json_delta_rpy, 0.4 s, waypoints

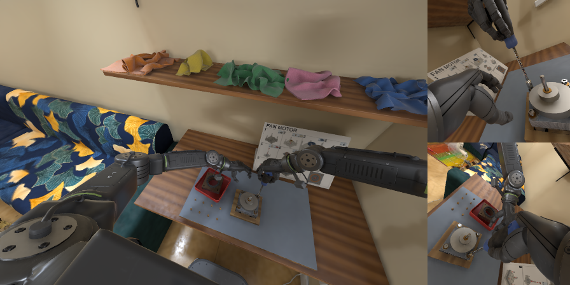R 479 -72 243, -3 -4 -100, 21 98 -4, 20, tips 13 22 104, 22 54 105, 4 54 105, -9 36 47, -18 35 43. L 518 13 142, -4 -43 -90, -51 79 -35, 49, tips 13 -8 104, 20 -70 106, 5 -70 105, -8 -34 55, -18 -33 50. Base. Camera 131 27 754, 66 23 -71, 33 -94 0

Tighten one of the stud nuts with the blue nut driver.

{"right": {"position": {"x": 0.3, "y": 0.0, "z": -2.7}, "rotation": {"roll": -0.1, "pitch": 0.2, "yaw": -26.3}, "grip": 0.06, "thumb": {"thumb_x": 2.0, "thumb_y": 20.5, "thumb_z": -6.8}, "index": {"index_x": -3.0, "index_y": -13.1, "index_z": -4.7}, "middle": {"middle_x": 0.0, "middle_y": -8.3, "middle_z": -3.5}, "ring": {"ring_x": 0.0, "ring_y": -0.2, "ring_z": -0.1}, "little": {"little_x": 0.3, "little_y": 0.0, "little_z": 0.0}}, "left": {"position": {"x": 0.4, "y": 0.0, "z": -0.2}, "thumb": {"thumb_x": 0.0, "thumb_y": -0.1, "thumb_z": 0.0}, "index": {"index_x": 0.0, "index_y": -0.2, "index_z": 0.0}, "middle": {"middle_x": 0.0, "middle_y": -0.2, "middle_z": 0.0}, "ring": {"ring_x": 0.0, "ring_y": 0.1, "ring_z": -0.3}, "little": {"little_x": 0.1, "little_y": 0.0, "little_z": 0.1}}}
